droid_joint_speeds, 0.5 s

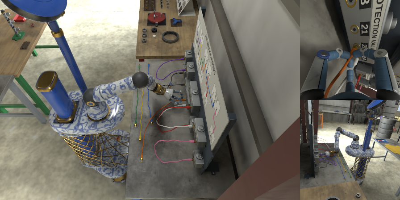R joints -1 62 34 110 40 -71 1, 648 158 70, 88 -18 -43, 23 -64 74, 8, tips 0 -8 133, 14 7 133, -11 6 134. Torso joints 572. Base. Camera 475 -745 1305, -4 59 -81, 100 3 -3

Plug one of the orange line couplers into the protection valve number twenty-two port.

[0.01, -0.01, 0.00, -0.04, 0.01, 0.04, -0.03, 1.00, 0.000, 0.000, 0.000, -0.003, -0.001, -0.003, 0.000, 0.000, 0.000, 0.000, 0.000, 0.000, 0.000]
